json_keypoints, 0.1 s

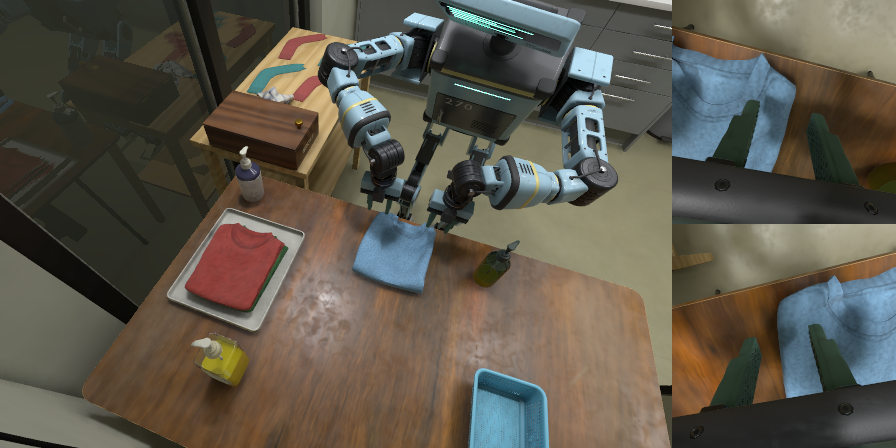R 569 -150 69, -1 5 -100, -10 99 6, 43. L 551 31 66, 1 -6 -100, -10 99 -6, 43. Base. Camera 1197 -29 871, -53 -22 -82, -43 90 4
{"right": {"points": [570.2, -157.0, 188.4, 572.5, -181.9, 66.9, 566.0, -119.1, 70.4]}, "left": {"points": [549.7, 38.3, 186.0, 547.4, 62.0, 64.2, 554.0, -0.7, 68.3]}, "base": [0.0, 0.0, 0.000]}

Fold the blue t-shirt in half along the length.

{"right": {"points": [580.0, -157.8, 181.4, 582.4, -182.8, 59.9, 576.1, -119.9, 63.3]}, "left": {"points": [557.8, 39.8, 180.0, 555.8, 63.4, 58.2, 562.3, 0.7, 62.3]}, "base": [-0.1, 0.1, 0.000]}
